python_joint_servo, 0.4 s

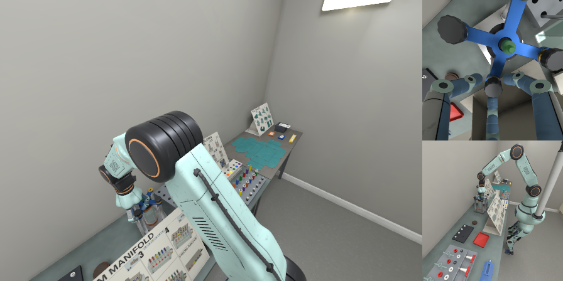R joints -11 29 97 -1 49 165, 507 96 213, 0 0 -100, -89 -45 0, 38, tips 0 -27 146, 24 13 146, -24 13 147. Torso joints 309. Base. Camera 29 143 804, 57 -63 -53, -74 -67 0
arm.servo_j([-0.186, 0.514, 1.688, -0.025, 0.851, 2.875])
arm.gripper.move(0.038)
arm.move_thumb(0.000, -0.027, 0.146)
arm.move_index(0.024, 0.013, 0.146)
arm.move_middle(-0.024, 0.013, 0.147)
torso.move(0.309)
base.move(0.000, 0.000, 0.000)

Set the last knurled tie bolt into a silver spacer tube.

arm.servo_j([-0.186, 0.485, 1.673, -0.024, 0.896, 2.873])
arm.gripper.move(0.039)
